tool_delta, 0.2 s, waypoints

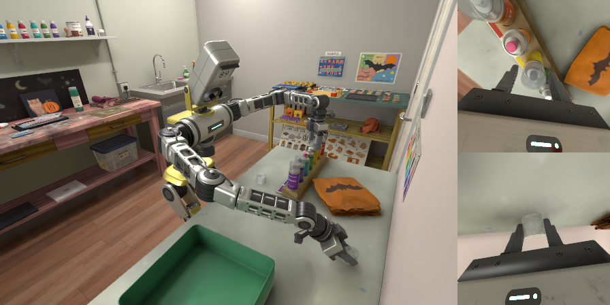R 343 610 490, 70 71 -7, 10 0 99, 40. L 400 492 1032, 0 100 0, 16 0 -99, 61. Base. Camera 632, -2 45 89, 100 4 0

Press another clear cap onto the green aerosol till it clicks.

R475540469500500500495 L480497460501500500500 B500500500
